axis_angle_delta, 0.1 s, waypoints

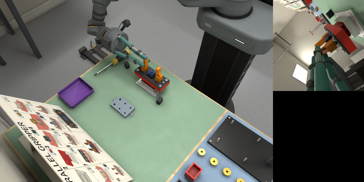R 380 -149 124, 1 100 2, -1 2 -100, 21. Base. Camera 840 278 809, -40 -41 -82, -69 73 -3

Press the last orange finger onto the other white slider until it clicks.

position: 0.0 0.0 0.0; rotation: 0.02 -0.54 0.84 0.1; gripper: 3.4
base: 0.0 0.0 0.0
